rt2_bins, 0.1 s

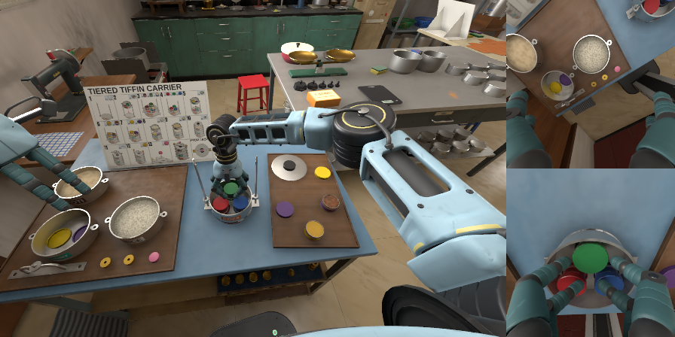R 503 -43 60, -15 3 -99, -19 -98 0, 53, tips 19 -35 131, 19 35 131, -19 17 128, -19 -18 127. L 444 291 293, 0 0 -100, -68 -73 0, 112, tips 19 86 119, 19 -87 118, -19 -85 119, -19 86 119. Base. Head -15 48. Camera 130 -19 582, 64 -17 -75, -26 -97 0

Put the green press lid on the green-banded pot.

0 128 128 128 128 128 128 123 128 130 128 128 125 128 128 128 128 128 127 128 128 128 128 128 128 128 0 128 128 128 128 128 128 128 128 128 128 128 128 128 128 128 128 128
